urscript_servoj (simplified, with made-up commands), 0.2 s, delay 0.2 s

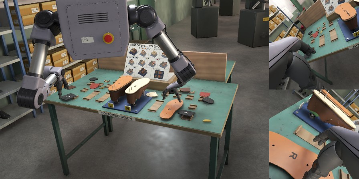R joints -5 33 81 71 -64 -74, 376 -405 66, 0 1 -100, 55 84 1, 96, tips 15 -11 123, 26 105 125, 5 105 125, -11 40 66, -27 38 59. L joints -38 15 135 10 -50 0, 306 289 220, 16 0 -99, -97 18 -16, 96, tips 15 10 124, 25 -100 126, 5 -104 126, -11 -40 66, -27 -37 59. Torso joints 663. Base. Camera -1172 -121 837, 92 -2 -40, -5 -100 -7
right: servoj([-0.0799, 0.5803, 1.4208, 1.2368, -1.1124, -1.2937])
right: rq_move(0)
right: set_thumb([0.015, -0.011, 0.123])
right: set_index([0.026, 0.105, 0.125])
right: set_middle([0.005, 0.105, 0.125])
right: set_ring([-0.011, 0.040, 0.066])
right: set_little([-0.027, 0.038, 0.059])
left: servoj([-0.6668, 0.2598, 2.3563, 0.1731, -0.8648, 0.0021])
left: rq_move(0)
left: set_thumb([0.015, 0.010, 0.124])
left: set_index([0.025, -0.100, 0.126])
left: set_middle([0.005, -0.104, 0.126])
left: set_ring([-0.011, -0.040, 0.066])
left: set_little([-0.027, -0.037, 0.059])
set_torso([0.663])
set_base([0.000, 0.000, 0.0000])

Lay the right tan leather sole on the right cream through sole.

right: servoj([-0.0505, 0.5191, 1.2986, 1.2212, -1.0813, -1.3971])
right: set_thumb([0.015, -0.011, 0.124])
right: set_ring([-0.012, 0.040, 0.065])
left: servoj([-0.6656, 0.2594, 2.3561, 0.1738, -0.8662, 0.0007])
left: set_index([0.025, -0.104, 0.125])
left: set_little([-0.027, -0.037, 0.060])
set_base([0.000, 0.000, -0.0002])
